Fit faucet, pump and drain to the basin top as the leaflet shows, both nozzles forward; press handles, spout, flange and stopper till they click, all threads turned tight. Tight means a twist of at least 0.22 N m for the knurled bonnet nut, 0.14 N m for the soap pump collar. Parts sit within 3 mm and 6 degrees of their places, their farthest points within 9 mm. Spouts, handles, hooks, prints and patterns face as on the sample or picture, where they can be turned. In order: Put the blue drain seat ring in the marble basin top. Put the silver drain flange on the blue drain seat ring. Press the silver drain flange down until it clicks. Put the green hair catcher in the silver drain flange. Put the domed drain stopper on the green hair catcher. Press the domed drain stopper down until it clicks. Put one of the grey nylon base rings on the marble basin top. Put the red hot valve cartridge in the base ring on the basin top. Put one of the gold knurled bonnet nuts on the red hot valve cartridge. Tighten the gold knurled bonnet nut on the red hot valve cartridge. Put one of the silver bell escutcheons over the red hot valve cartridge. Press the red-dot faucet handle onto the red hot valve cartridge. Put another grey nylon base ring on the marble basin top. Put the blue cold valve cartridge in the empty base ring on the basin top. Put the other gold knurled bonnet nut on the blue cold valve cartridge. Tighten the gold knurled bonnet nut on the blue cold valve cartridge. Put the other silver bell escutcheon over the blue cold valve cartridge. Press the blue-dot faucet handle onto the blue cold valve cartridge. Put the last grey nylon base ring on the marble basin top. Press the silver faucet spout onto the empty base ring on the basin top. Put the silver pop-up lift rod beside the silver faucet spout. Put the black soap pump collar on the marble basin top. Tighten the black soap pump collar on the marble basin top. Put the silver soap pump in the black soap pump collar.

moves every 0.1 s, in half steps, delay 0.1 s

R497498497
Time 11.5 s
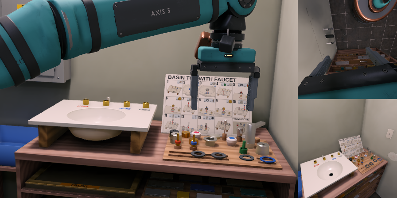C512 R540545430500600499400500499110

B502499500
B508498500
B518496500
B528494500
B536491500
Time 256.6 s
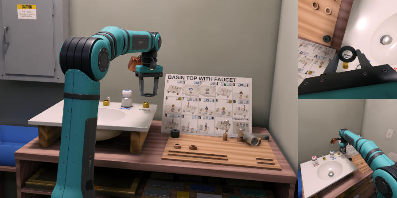C512 R500577625501600500408500461055

R362468585
R362476585
R360488585
R362504585
R371532576
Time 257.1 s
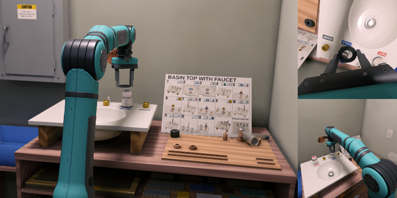C512 R469572644500600500408500461055

R387556568
R418574549
R447578530
R473566513
R489548505
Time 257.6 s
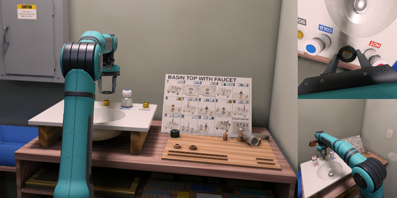C512 R453584654500600500408500461055

R496526502
hold
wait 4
R501496497
R503496497
hold
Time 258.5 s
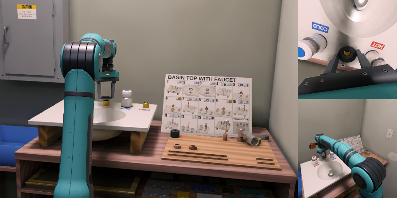C512 R452589655500600500408500460055

hold
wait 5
R499500498
R499504498
R499508498
R499510498
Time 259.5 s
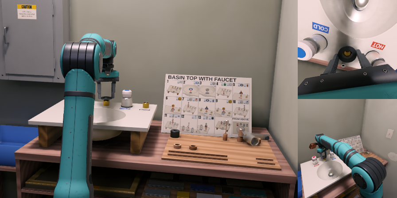C512 R452590655500600500408500460055

R499510498
R499510498
R499510498
R501512497
R501512497
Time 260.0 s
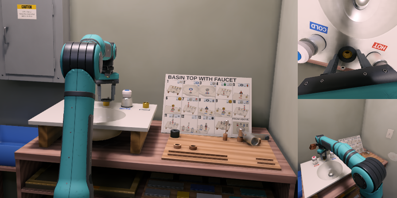C512 R452592655500600500408500460055

R501510497
R499510498
R499510498
R499510498
R499510498
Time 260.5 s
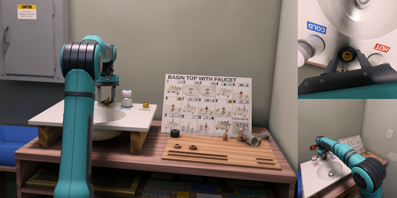C512 R452595655500600500408500460055

R499510498
R499510498
R499508498
hold
hold
